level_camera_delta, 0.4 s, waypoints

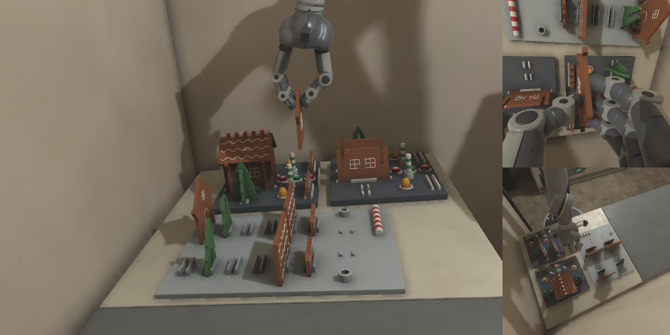R 77 195 1064, -21 98 3, -96 -21 16, 3, tips 0 -15 175, 30 11 178, 0 11 178, -30 12 178. Base. Camera 446, -4 30 95, 99 13 0

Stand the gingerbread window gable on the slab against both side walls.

R603531606500499499497t500510496i500495498m500495498r500495498 B500500500
